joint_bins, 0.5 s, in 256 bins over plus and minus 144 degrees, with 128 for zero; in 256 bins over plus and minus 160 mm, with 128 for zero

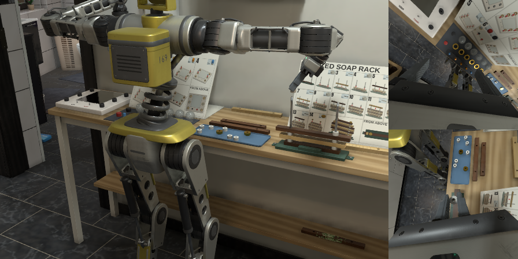R joints 67 97 -75 105 -55 86 -100, 292 -384 232, -14 54 -83, 97 25 1, 18. L joints 109 88 -90 120 -80 105 -117, 320 380 315, 0 0 -100, 48 -88 0, 110. Torso joints 460. Base. Camera -1189 -851 670, 80 47 -36, 50 -87 -4

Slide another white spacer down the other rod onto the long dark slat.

127 128 128 124 128 129 125 35 128 128 128 128 128 128 128 255 128 128 128 128
